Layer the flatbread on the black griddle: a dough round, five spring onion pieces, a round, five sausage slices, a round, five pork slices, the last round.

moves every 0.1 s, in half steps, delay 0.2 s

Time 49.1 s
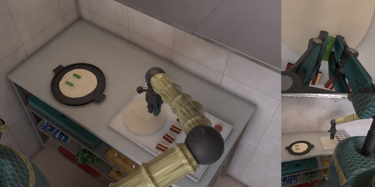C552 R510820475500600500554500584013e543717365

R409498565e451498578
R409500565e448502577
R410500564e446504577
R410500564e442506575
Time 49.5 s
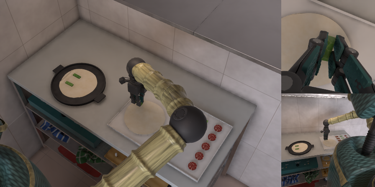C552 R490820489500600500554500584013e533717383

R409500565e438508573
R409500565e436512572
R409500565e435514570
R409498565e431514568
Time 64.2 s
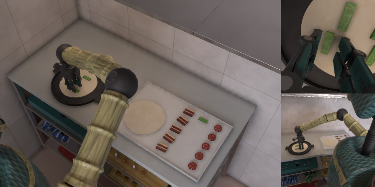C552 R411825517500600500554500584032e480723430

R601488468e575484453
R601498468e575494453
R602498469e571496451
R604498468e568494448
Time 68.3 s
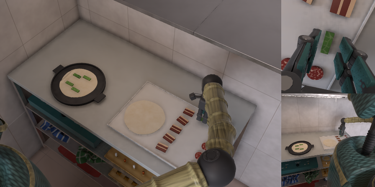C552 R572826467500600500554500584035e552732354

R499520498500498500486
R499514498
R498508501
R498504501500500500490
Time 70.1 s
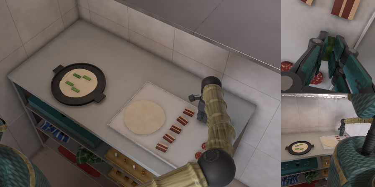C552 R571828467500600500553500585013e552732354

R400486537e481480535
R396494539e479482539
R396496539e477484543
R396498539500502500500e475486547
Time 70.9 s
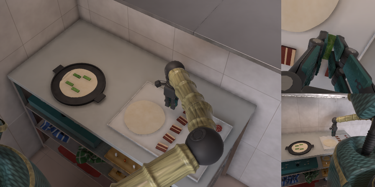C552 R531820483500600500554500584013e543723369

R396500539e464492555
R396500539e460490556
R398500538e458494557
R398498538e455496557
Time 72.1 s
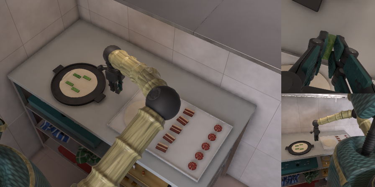C552 R463820508500600500554500584013e513719407

R398502538e431510551
R402508537e429512549
R407516533e433520547
R428530528502502499500e446526539
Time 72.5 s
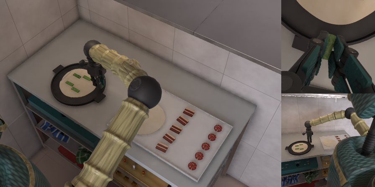C552 R440820517500600499554501584013e498721419

R453544518
R479540509
R494530499
R502514499
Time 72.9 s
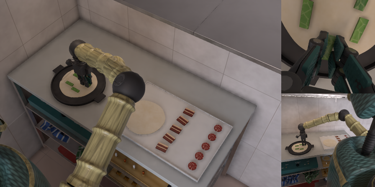C552 R424827523501600499555500584013e486726428

hold
R500500500
hold
hold
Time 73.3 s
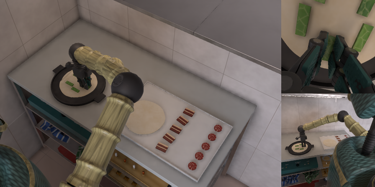C552 R424831523500600500555500584013e485728429

hold
R502500499
hold
hold
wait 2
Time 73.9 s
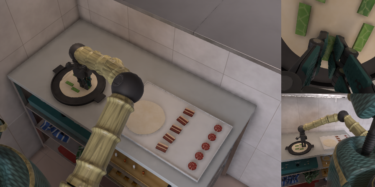C552 R424831523500600500555500584013e485728429

R500500500500500500520
hold
hold
hold
hold
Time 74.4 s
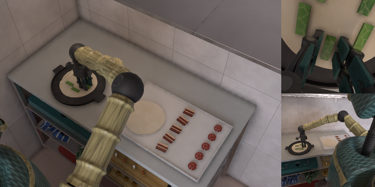C552 R424831523500600500555500584033e485728429

hold
R499488498500504500500
R502474499500512500500
R511462491500522500500e512474486
R525458483500532500489e521468479
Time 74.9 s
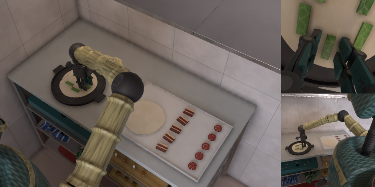C552 R424829523500600500557500582033e485727429

R543464474500538500500e531460468
R555476463500538500500e539460462
R561486458500538500500e545466460
R564494458498538501500e545472460
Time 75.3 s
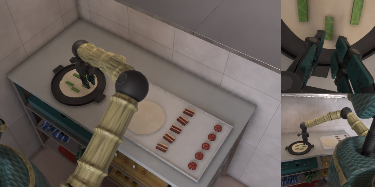C552 R431822518500600500575500566022e489720424

R564498458498538501500e541472461
R563500457499538498500e540474460
R564498458499538498500
R564498458498538501500
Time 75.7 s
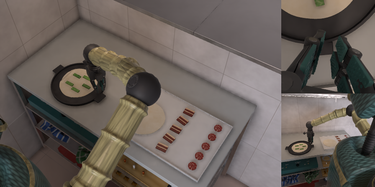C552 R445820509500600500591500542022e499713415

R564498458500538500500
R563500457499538498500e533476457
R562500460499538498500e534482459
R564502458498538501500e531482458
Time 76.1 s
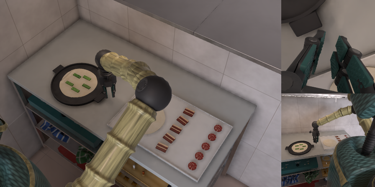C552 R459820500500600501599500514022e507706406

R562500460498538501500e528480458
R560498459499538498500e524478459
R553502464499538498500e519480465
R547504469500538500500e515484471
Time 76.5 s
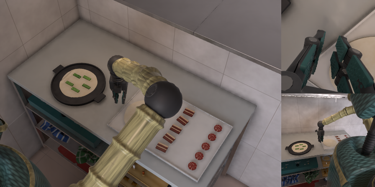C552 R473820491500600500599501485022e514702396

R537506476500538500500e509486478
R528508481499536498500e500488487
R516510488499530498500
R506512495499522498500
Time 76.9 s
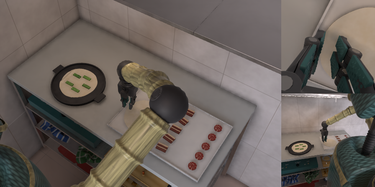C552 R483822484500600500590501457022e517698389

hold
R500502500500504500500
hold
hold
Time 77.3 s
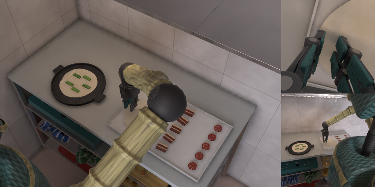C552 R484823483500600500584500445022e516697389

R500514500
R502530499
R503532500
R500526500
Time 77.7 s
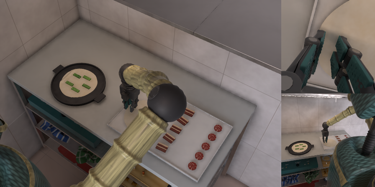C552 R484826483500600500584500445022e516697390

R497516500e505514506
R497510500e505512504
R500506500e502506503
Re500502503
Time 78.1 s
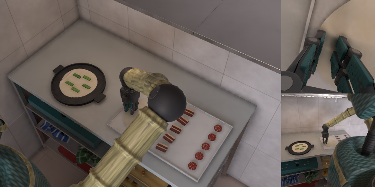C552 R484830483500600500583500445022e516700392

R498506501500498500490
R500506500500498500490
R500506500498500501490
R500506500498500501494
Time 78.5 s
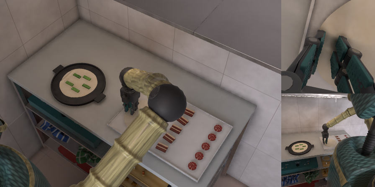C552 R484830483500600500584500445018e517701392

R498506501500500500500
R499504498500500500497
hold
R500504500
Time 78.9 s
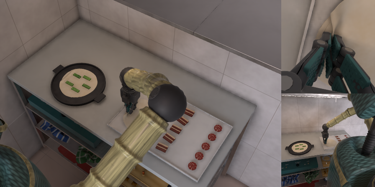C552 R484831483500600500584500445003e517701392

hold
hold
R494484502500500500509
R489462506
R481436512e489472489
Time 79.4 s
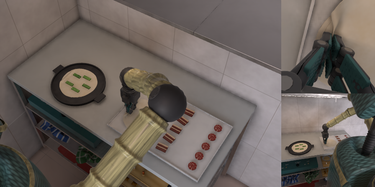C552 R484830483500600500584500445003e517701392

R475418517e485466487
R464414522e478466494
R455418530e471470502
R447428536e463474514
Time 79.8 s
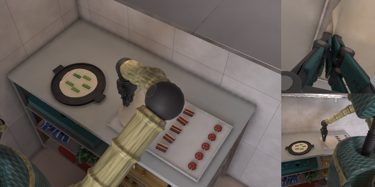C552 R480816486500600500584500445004e514695390

R441434538e459478522
R436438542e457482526
R436442542e455486527
R434442543e454486528
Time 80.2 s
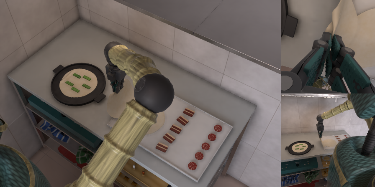C552 R468800494500600500584500445004e506689392

R434442543e454488528
R431448545e449492532
R428462548e445500537
R427490549e444510545
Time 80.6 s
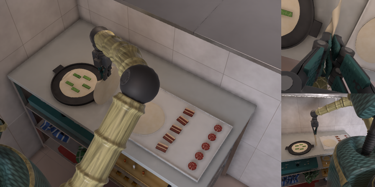C552 R454787503500600500584500445004e496686398

R424518548e446524554
R425538547e445532557
R431550545e447538556
R434558543e450542553
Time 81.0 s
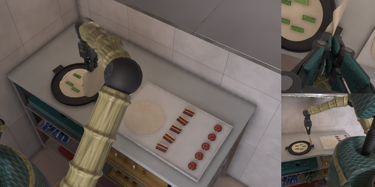C552 R437787514500600499584500445004e484688408

R438564540e452546552
R439566539e452548549
R441568538e451552548
R442568537502500499500e450556546
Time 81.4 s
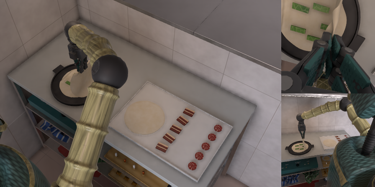C552 R423800524500600499584500445004e472697421

R444568538
R442568539
R442566537
R447560533
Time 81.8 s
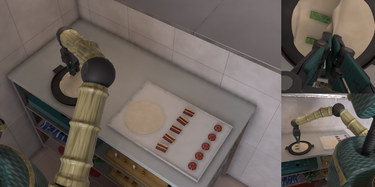C552 R410814532500600499584499445004e461710431

R456550529e472562526
R470534520e492554519
R485524514e499538511
R495516504
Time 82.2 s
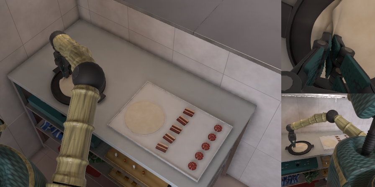C552 R399826539500600499584499445004e451723438

R505516496
R509516495
R508514494
hold
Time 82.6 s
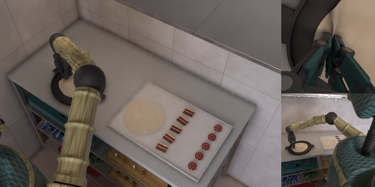C552 R398830540500600500584500445004e451729440

hold
R500504500
hold
R500504500500500500510
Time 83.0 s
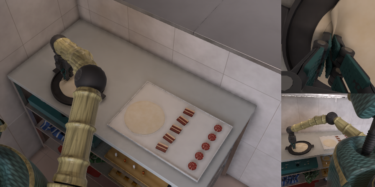C552 R399831539500600500584500445004e451729440

R495502504
R488502507500500500522
R485504509e492520506
R486504508e498524507
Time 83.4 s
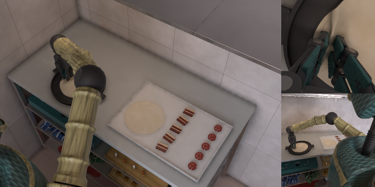C552 R398831540500600500584500445018e451729440

hold
hold
hold
hold
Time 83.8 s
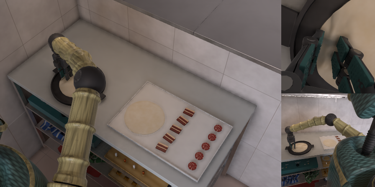C552 R397831541500600500584500445025e450732441

R497482500
R502462496
R528452474
R558454451498500501529e571440468
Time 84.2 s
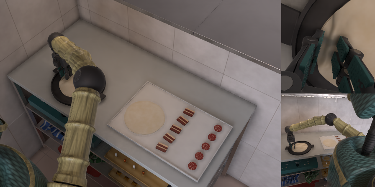C552 R396828541500600500584500445026e450731441

R578468437e590440459
R583486431e590446456
R581496428e586452454
R581498428e582458452
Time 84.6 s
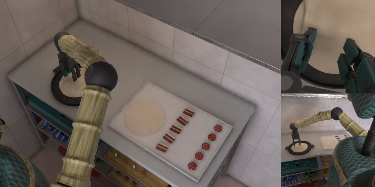C552 R409820530500600500584500445055e462719434

R584500428e579462449
R585500427e577464446
R584500428e574468446
R584498428e572470442
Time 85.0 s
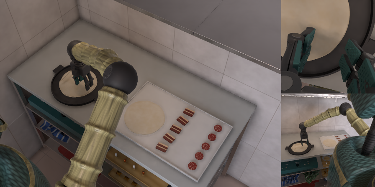C552 R426820515500600500584500445055e480709424

R584500428e571474441
R582500429e566476439
R582500429e564476436
R582498429e563480434
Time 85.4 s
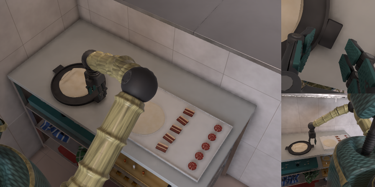C552 R445820499500600500584500445055e496702411

R582498429e562482432
R582500429e560486431
R582500429e558488428
R580500431500500500500e556490425
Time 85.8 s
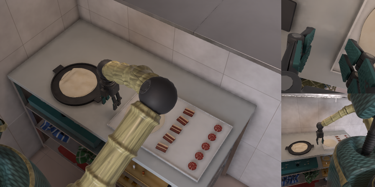C552 R463820484500600500584500445055e510697396

R580500431e553492424
R580498431e550494421
R582500429e549498419
R582500429e546500419
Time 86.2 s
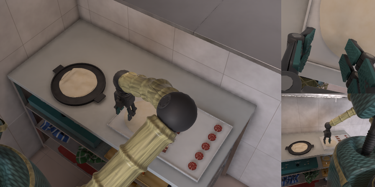C552 R481820468500600501584501445055e522695380

R580500431e544502416
R580500431e541506416
R580498431e539508412
R580498431e536510412
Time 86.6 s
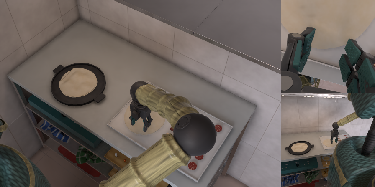C552 R499820453500600501584501445055e533695361

R580500431e532512410
R580500431e529514410
R582500432e526518409
R582500432e523520409
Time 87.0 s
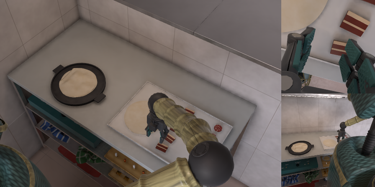C552 R517820437500600501584501445055e541698341

R580500431e521522409
R580500431e517524411
R580502433e513528415
R575504437e510530421
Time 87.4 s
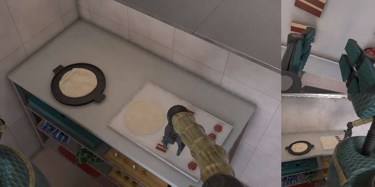C552 R535820422500600501584501445055e547702320

R564512448
R548520461
R527524479
R510522493
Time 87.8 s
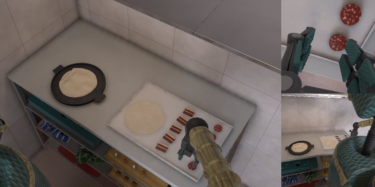C552 R550823409500600500584501445055e549709302

R502514499
hold
hold
hold
